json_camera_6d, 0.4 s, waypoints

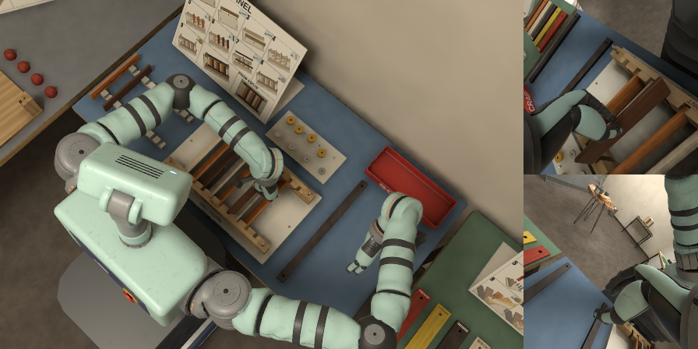R 245 214 1269, -5 31 95, -67 70 -27, 35, tips 13 15 104, 18 63 105, 3 63 106. L -12 41 1447, -42 -5 90, -62 -71 -33, 0, tips 13 -31 104, 13 -47 106, 6 -37 56. Base. Camera 2305, 5 -32 -95
{"right": {"position": [0.245, 0.214, 1.269], "rotation": [0.745, 0.645, -0.171, -0.665, 0.696, -0.269], "gripper": 0.035, "thumb": [0.013, 0.015, 0.104], "index": [0.018, 0.063, 0.105], "middle": [0.003, 0.063, 0.106]}, "left": {"position": [-0.012, 0.041, 1.447], "rotation": [-0.663, 0.698, -0.270, -0.617, -0.714, -0.331], "gripper": 0.000, "thumb": [0.013, -0.031, 0.104], "index": [0.013, -0.047, 0.106], "middle": [0.006, -0.037, 0.056]}, "base": [0.000, 0.000, 0.000]}

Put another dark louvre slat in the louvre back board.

{"right": {"position": [0.246, 0.214, 1.269], "rotation": [0.745, 0.645, -0.173, -0.665, 0.696, -0.269], "gripper": 0.035, "thumb": [0.012, 0.015, 0.104], "index": [0.018, 0.063, 0.105], "middle": [0.003, 0.064, 0.106]}, "left": {"position": [-0.013, 0.042, 1.452], "rotation": [-0.660, 0.702, -0.268, -0.619, -0.710, -0.335], "gripper": 0.000, "thumb": [0.014, -0.036, 0.103], "index": [0.014, -0.041, 0.103], "middle": [0.006, -0.037, 0.056]}, "base": [0.000, 0.000, 0.000]}
